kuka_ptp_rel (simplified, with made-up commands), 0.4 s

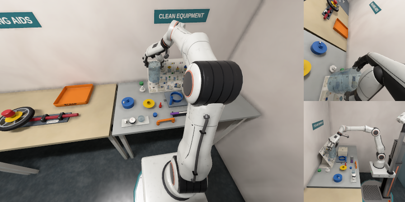R joints 6 16 79 15 66 -103, 732 24 302, 31 -17 -94, 50 87 1, 91, tips 22 13 177, 34 124 178, 9 126 178, -14 61 79, -31 59 72. Torso joints 465. Base. Camera 21 145 691, 67 -9 -74, -14 -99 0

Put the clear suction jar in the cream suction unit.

PTP_REL {A1 9.33, A2 -4.11, A3 8.57, A4 4.68, A5 2.07, A6 -12.68}
GRIP(76.5)
